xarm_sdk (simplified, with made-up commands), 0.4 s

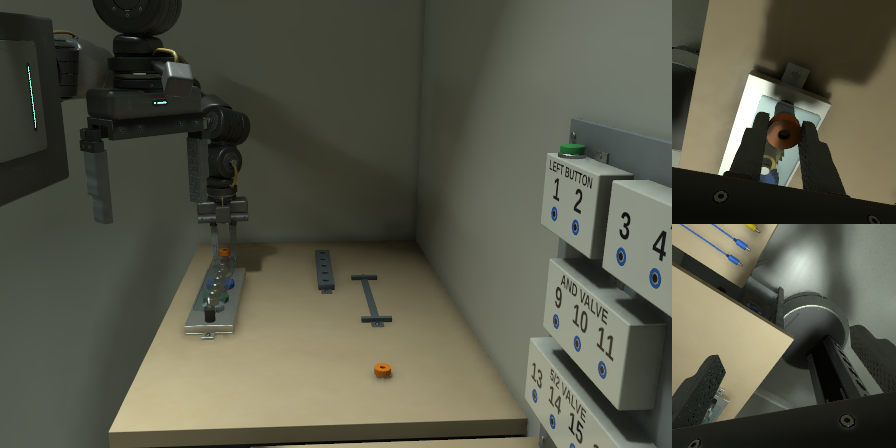R 419 -223 356, 0 0 -100, -59 -80 0, 110. L 323 485 69, 0 0 -100, 97 26 0, 27. Base. Camera 654 -881 517, -5 96 -27, 100 6 0
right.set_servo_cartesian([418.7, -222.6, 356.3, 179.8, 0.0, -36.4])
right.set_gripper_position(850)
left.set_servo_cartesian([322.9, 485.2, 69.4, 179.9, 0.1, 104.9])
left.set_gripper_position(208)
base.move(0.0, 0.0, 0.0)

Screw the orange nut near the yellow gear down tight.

right.set_servo_cartesian([418.7, -222.6, 356.2, 179.8, 0.0, -36.4])
left.set_servo_cartesian([323.1, 485.4, 69.4, 179.9, 0.1, 52.9])
left.set_gripper_position(0)
